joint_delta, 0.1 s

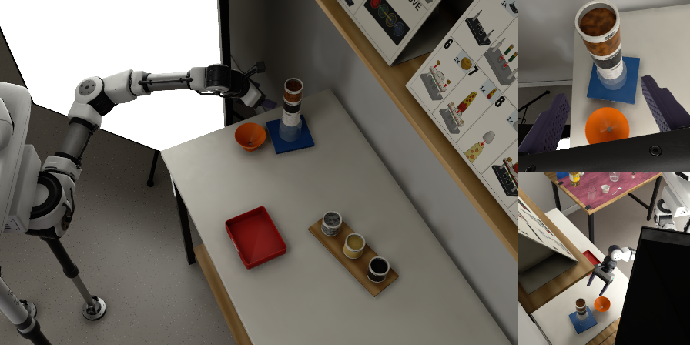R joints -80 98 74 89 -69 -76 136, 805 393 264, 56 37 -74, 55 -83 0, 76. Torso joints 585. Base. Camera 751 -812 1678, 2 55 -83, 100 -2 1

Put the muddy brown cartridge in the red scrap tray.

R558518499396488506547500
